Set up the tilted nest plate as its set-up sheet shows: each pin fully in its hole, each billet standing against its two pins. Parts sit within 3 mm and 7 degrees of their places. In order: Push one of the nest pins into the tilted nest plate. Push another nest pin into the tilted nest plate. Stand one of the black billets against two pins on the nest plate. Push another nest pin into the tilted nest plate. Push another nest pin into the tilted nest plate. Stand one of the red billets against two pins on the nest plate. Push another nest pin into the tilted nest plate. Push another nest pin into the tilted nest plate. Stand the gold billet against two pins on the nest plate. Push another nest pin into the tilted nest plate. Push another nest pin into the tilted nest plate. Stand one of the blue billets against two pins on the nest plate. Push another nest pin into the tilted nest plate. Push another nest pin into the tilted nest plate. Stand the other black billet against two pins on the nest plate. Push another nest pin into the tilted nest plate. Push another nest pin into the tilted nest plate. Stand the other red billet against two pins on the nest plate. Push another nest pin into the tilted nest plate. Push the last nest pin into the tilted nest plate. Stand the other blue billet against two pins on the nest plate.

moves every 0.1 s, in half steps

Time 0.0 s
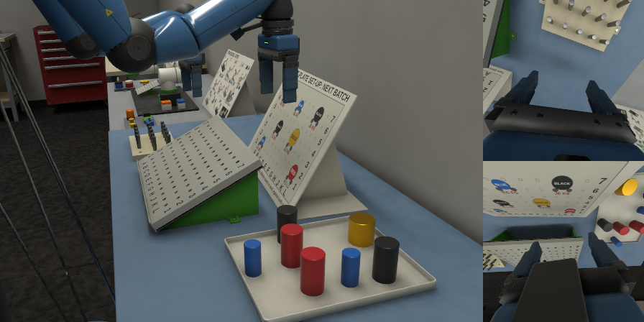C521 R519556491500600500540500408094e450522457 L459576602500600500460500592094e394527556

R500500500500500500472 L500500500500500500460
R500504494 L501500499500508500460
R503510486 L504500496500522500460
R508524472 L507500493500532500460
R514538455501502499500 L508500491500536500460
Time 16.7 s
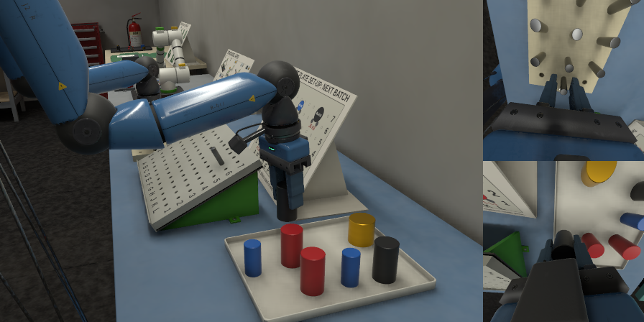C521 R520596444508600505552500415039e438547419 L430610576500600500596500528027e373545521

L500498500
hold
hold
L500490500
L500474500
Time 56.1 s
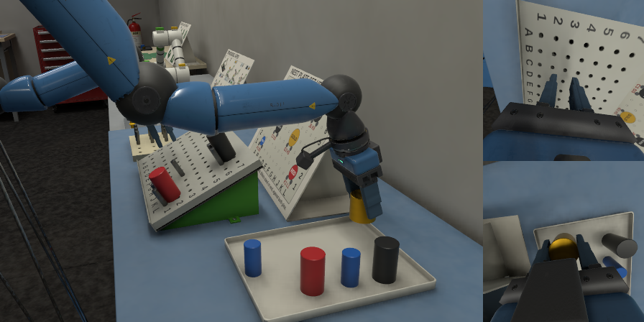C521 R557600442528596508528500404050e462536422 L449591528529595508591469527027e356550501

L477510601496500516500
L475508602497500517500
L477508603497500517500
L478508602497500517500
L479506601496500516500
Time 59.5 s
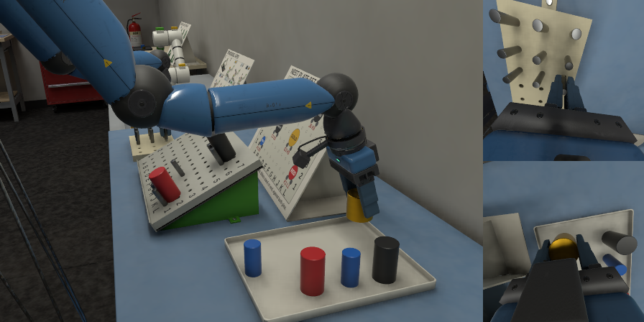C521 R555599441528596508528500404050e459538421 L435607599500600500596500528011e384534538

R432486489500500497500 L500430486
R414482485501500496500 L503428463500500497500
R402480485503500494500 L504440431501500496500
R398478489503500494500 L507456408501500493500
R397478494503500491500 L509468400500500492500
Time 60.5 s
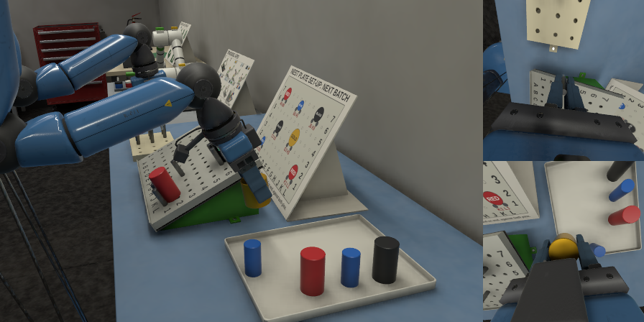C521 R504588442543589512528499404050e404549409 L440585557516599505595483528011e366548510

R408474542506500486500 L519488395503500483500
R418476549506500486500 L521490397503500483500
R430478554506498489500 L522490398506502483500
R447482551503498491500 L523492397504502484500
R465488538503500494500 L525496398503500486500
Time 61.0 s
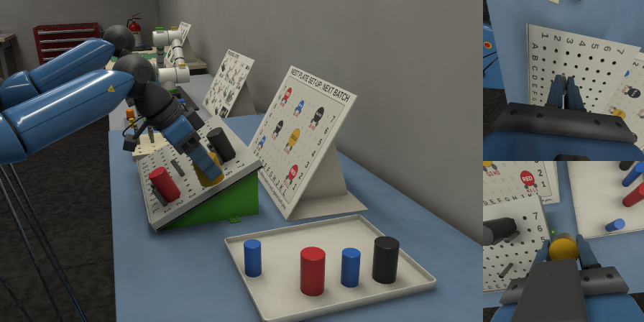C521 R483582454554583515528499404050e393545393 L445582528531595510591467526011e354550500

R482494524503500497500 L528500398503500486500
R493498510 L528500398501500487500
L525506404500500492500
L526514414500500494500
L525520438
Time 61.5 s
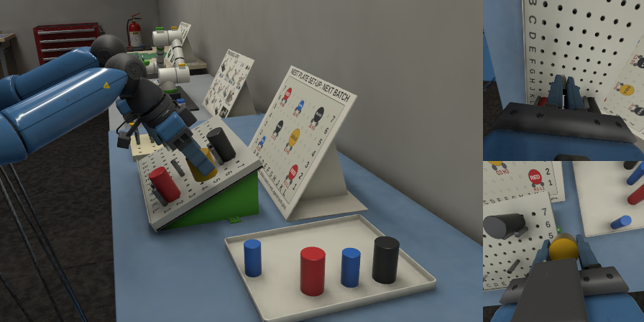C521 R480581458555582516528500404050e394545391 L452583502540591512587458526011e351550499

L520524469
L511518491
L506506500
hold
hold
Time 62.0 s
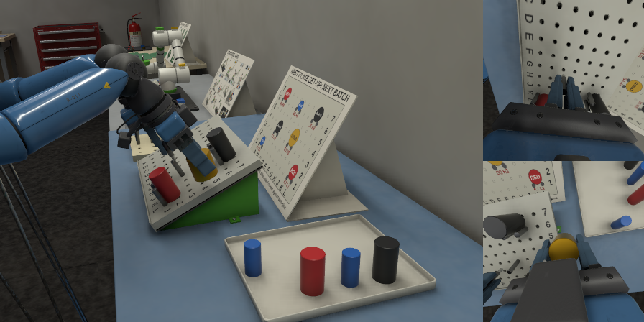C521 R480581458555582516528500404050e394545391 L455587498540591511587458526011e353550499

L499500499501500499500
hold
hold
L503508503
L509524506
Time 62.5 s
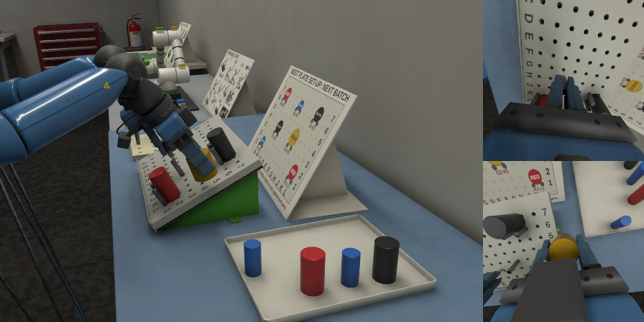C521 R480581458555582516528500404050e394545391 L455587498541591512587458525011e353550499

L513530504
L513528504
L510522504
L509518503
L507516501
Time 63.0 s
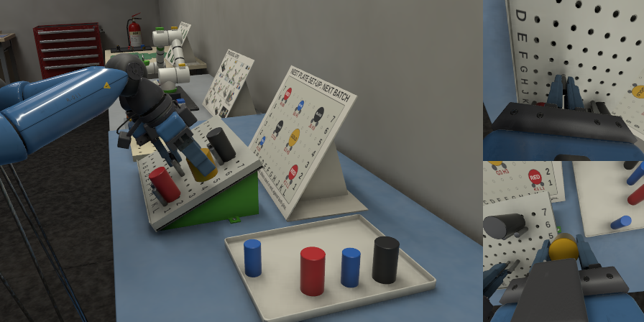C521 R480581458555582516528500404050e394545391 L458595499541591512587458525011e355550499

L507516501
L504512501
hold
hold
L500502500500500500516
hold
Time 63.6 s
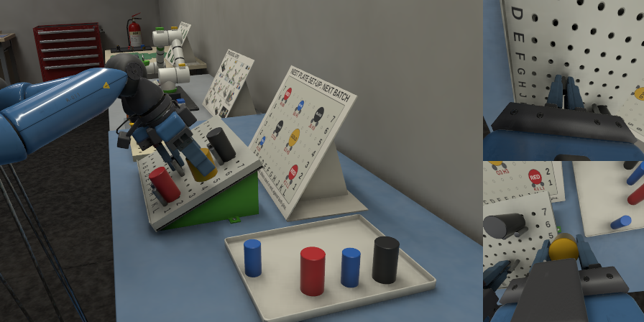C521 R480581458555582516528500404050e394545391 L459597499541590512587457525011e356550499

hold
hold
hold
hold
R499498501 L499496499
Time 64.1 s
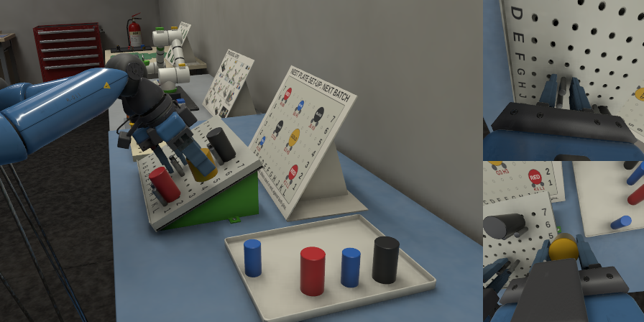C521 R480581458555582516528500404050e394545391 L459597499541591512587457525027e356550499

R493498510 L493484499
R487498521500500497500 L484470502
R478498540 L475460517499500501500
R468496558501500496500 L468462541
R462496572503500494500 L465482572499500504500
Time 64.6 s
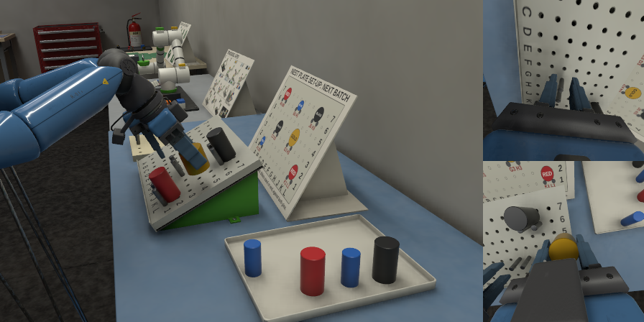C521 R475581468557580516528500404050e400546390 L453589505540591511587458526027e352550499

R461494582503500491500 L468502595499500510500
R462488586503500491500 L471514603497500511500
R467486588503498491500 L474518603496500513500
R474500586503498491500 L472518602496500516500
R482516578503500494500 L471516601497500517500
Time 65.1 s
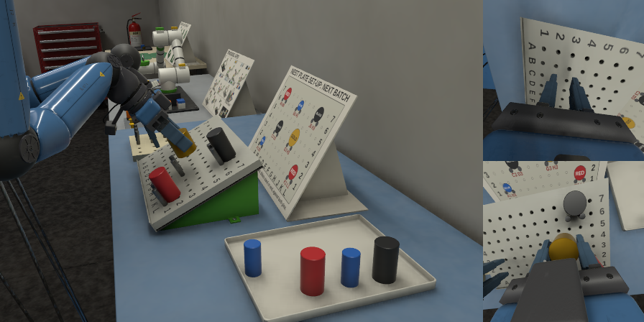C521 R466580492564575518528499404050e412550402 L446593533529595507592470527027e354550500

R495536551503500497500 L468514601497500517500
R503550523 L465512601496500518500
R506546506 L465508601496500518500
R504532499 L465506601496500518500
R500520497 L465504601497500517500
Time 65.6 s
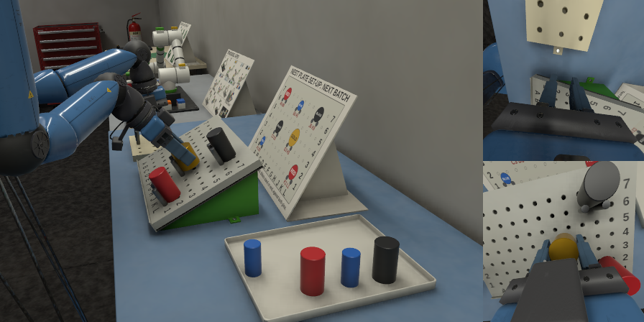C521 R467591497564574519528500404050e413550408 L436596561513599503595487527027e365548510

R499512499 L464502602497498517500
R497506497499500499500 L462502601499498516500
L462502601499500513500
L461506599499500510500
L464516591499500507500
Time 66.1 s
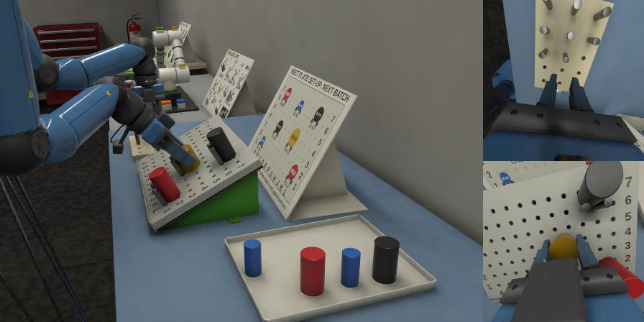C521 R467592497565573519528500404050e413550408 L426598589501600500596499528027e374543526

L476542561
L489558531
L496550510
L500532500
L500516497
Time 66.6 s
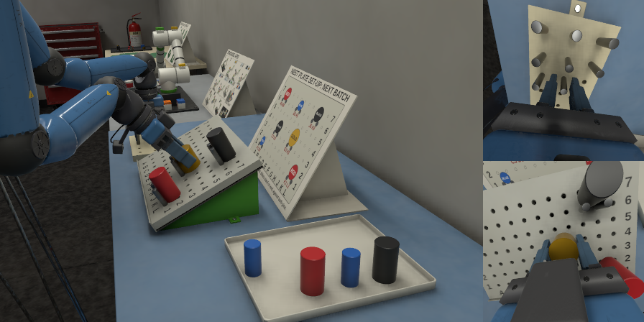C521 R467592497565573519528500404050e413550408 L424610596500600499596500528027e376540533

hold
hold
R499498499500500500500
hold
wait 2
R499500499500500500514 L500500500500500500473
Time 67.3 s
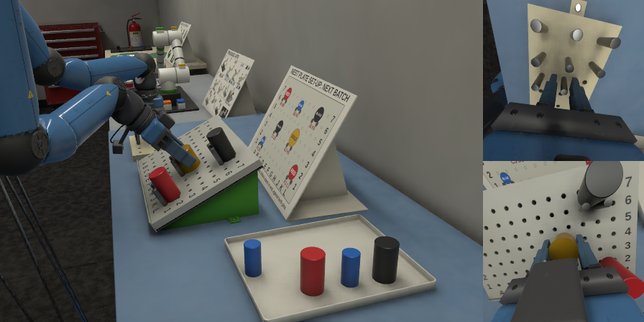C521 R467592497565573519528500404050e413550408 L424610596500600500596500528027e376540533

hold
L500498500
hold
hold
R500498500
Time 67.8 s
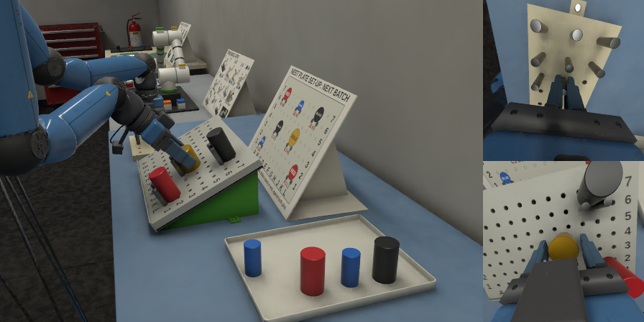C521 R467592497565573519528500404064e413550407 L424610596500600500596500528011e376540533

L500498500
R493488499499500501500 L500484500
R484474493 L500464497
R482456482500500503500 L503442489
R486444469 L510426479
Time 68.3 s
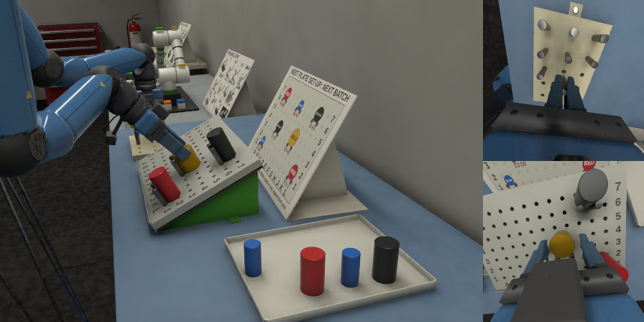C521 R464585495564574519528500404064e413550406 L425600594500600500596500528011e375541531

R501452445499500504500 L524430450500500497500
R522470421496500510500 L535444422501500493500
R538490411496500513500 L543458408503500491500
R543504411496502516500 L548466404503500489500
R545512412493502518500 L549470402503500486500
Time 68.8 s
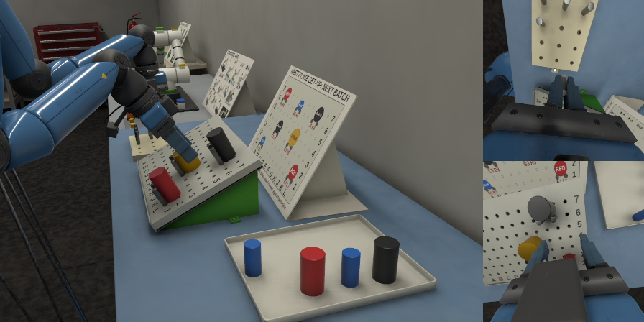C521 R472581473555582516528500404064e406548393 L435587572508600503596491528011e373545520

R546516413492500520500 L550472404503500483500
R548516415493500521500 L550474406504500482500
R549512416493500521500 L552476405506502480500
R549510416493500521500 L553476404506502480500
R550508415493502521500 L555476405504500482500
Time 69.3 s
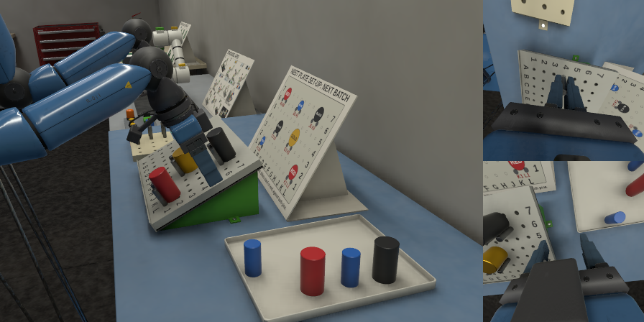C521 R484584449537592512528501404064e396548400 L449580546526596508593473526011e367548508

R552508413493502521500 L557476405504500482500
R553506415492500520500 L556476404503500483500
R553506418492500517500 L555478405501500484500
R553506418494500514500 L556482406503500486500
R549514425496502510500 L557490413503500489500
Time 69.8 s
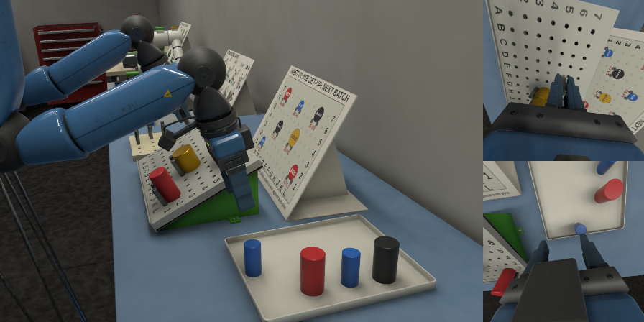C521 R499586426521597508528501404064e408550411 L464574520539591512588459525011e367549502

R543522436496502507500 L553500423
R528524457 L541512450500502497500
R513524482 L525520480
R504514496497500500500 L510514496
R500504500
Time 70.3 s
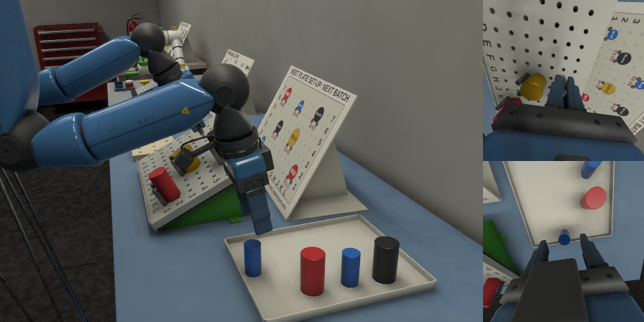C521 R504592418519598505528500404064e414550412 L472577510541591512587458525011e372548500

hold
hold
hold
hold
L500500500
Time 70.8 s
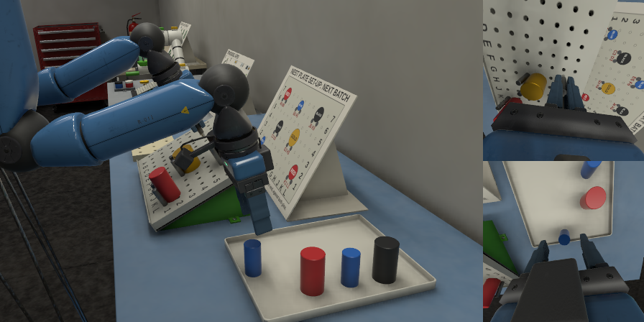C521 R504592418519598505528500404064e414550412 L472577510541591512587458525011e372548500

R499508501500500500492 L503506503
R499528501 L510520504
R499546499 L514530506
R499554499 L514528506
R500550500 L511524503
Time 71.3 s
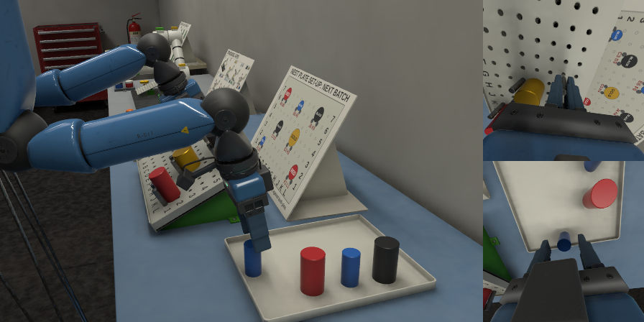C521 R504602418518598505528500404056e413550412 L475584511541591512587458525011e373547500

R500536500 L509518503
R499520499 L506516503
R499508499 L507516501
L507514501
hold
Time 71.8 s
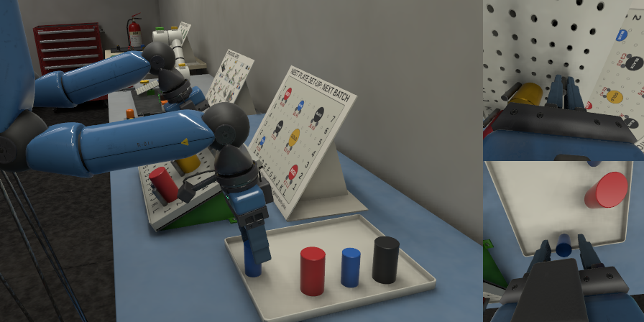C521 R503606418519598505528500404056e413550412 L477588512541591512587458525011e374547501

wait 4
R501500501
hold
hold
hold
R501500499500500500460 L500504500500500500516
R501500499500500500460
R501500501500500500460
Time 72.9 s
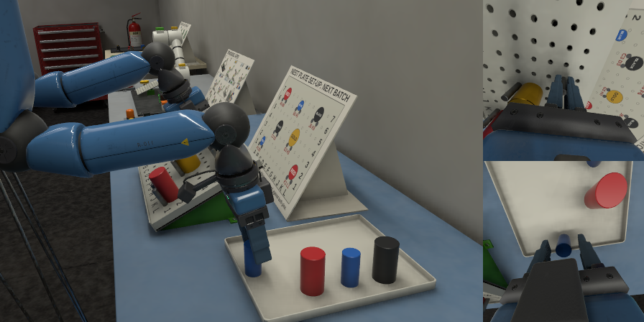C521 R504606418519598505528500404055e413550412 L477588512541590512587457525016e374547501

hold
R500500500500500500460 L501498501
hold
R499494499 L496492499
R499484499 L490480496
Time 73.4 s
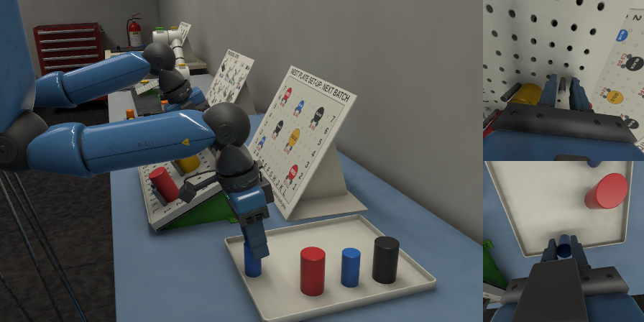C521 R504606418519598505528500404029e413550412 L477587512541591512587458525027e374547501

R500470500 L479466502
R499456501 L463456514
R499448501 L449464537500500503500
R500454500 L441488563499500507500
R500468500 L440512581497500509500
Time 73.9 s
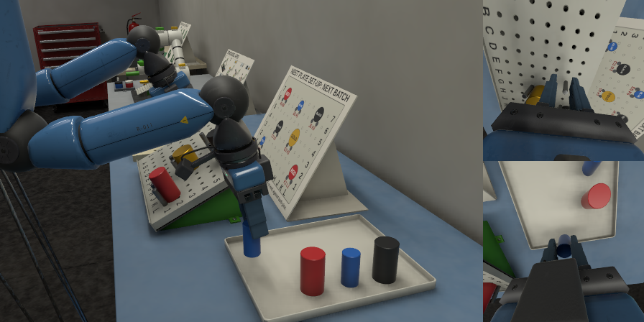C521 R504595418519598505528500404029e414550412 L466579520539591511588459525027e367549502

R501486501 L440526587496500513500
L443530587496500513500
R500500500 L443532587496500516500
L440528587497498517500
L440524587496498518500
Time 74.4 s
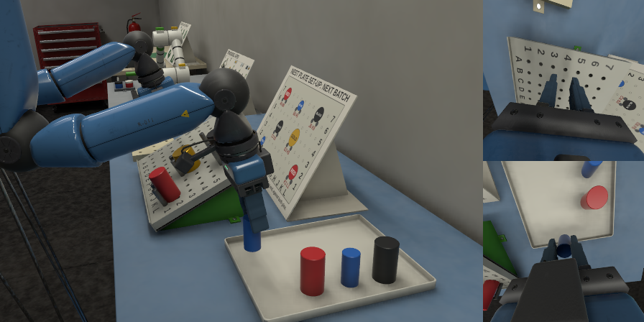C521 R504593418519598505528500404029e414550412 L450587544527596507592472527027e364549506

L438524585496500518500
L437522587496500518500
L434518587496500518500
L434514584496500518500
L435512585496500516500
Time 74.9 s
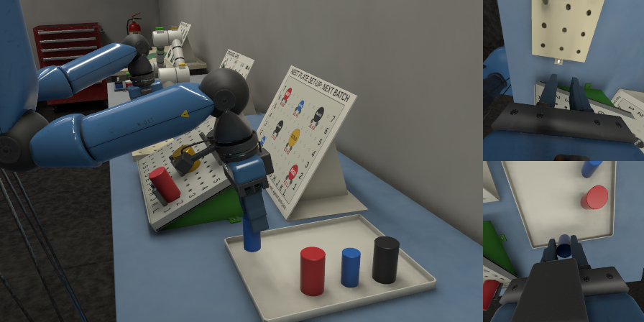C521 R504593418519598505528500404029e414550412 L432593568510599502596490527027e367547514

L433510585497500514500
L433514585499498513500
L435520582500498508500
L447534568500500506500
L466556543
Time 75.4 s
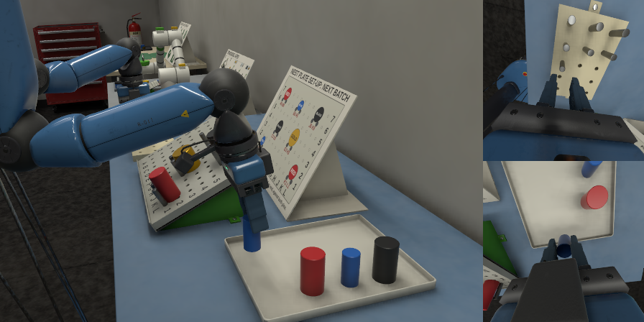C521 R504593418519598505528500404029e414550412 L415599590501600499596499528027e369545525

L487562518
L496548504501500501500
L500528500
hold
hold
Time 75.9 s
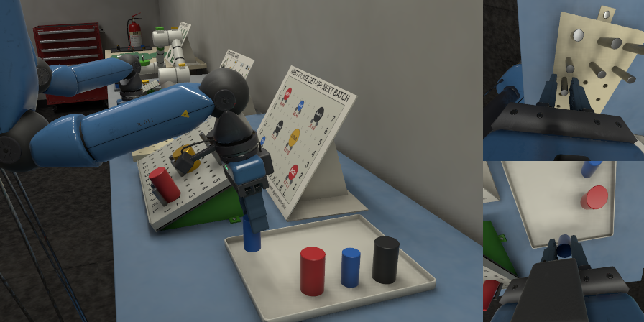C521 R504593418519598505528500404029e414550412 L413610593500600500596500528027e369544527

hold
hold
hold
L500500500500500500473
hold
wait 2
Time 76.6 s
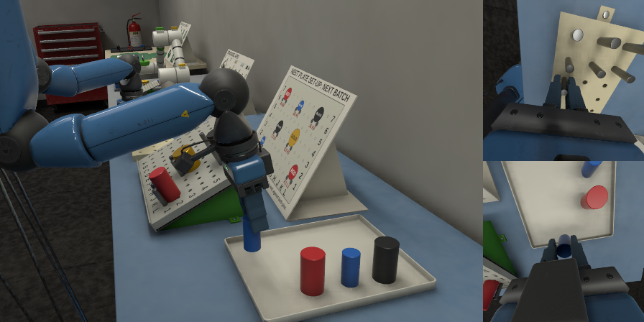C521 R504593418519598505528500404029e414550412 L413610593500600500596500528011e369544527

hold
hold
L500498500
R494492506 L500484500
R487484516 L501464499
R476472530501500499500 L506444491
